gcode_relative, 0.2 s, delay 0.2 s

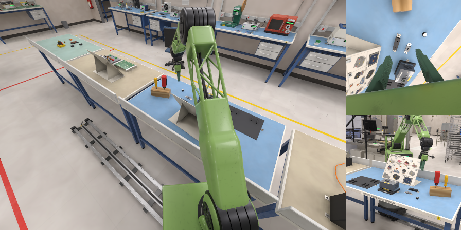R 1023 58 229, 2 -11 -99, 99 -14 4, 60. Base. Camera 19 188 852, 67 -5 -74, -8 -100 0

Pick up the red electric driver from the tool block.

G91 G1 X19.2 Y41.2 Z5.8 A2.0 B0.5 C-3.6 S59.8
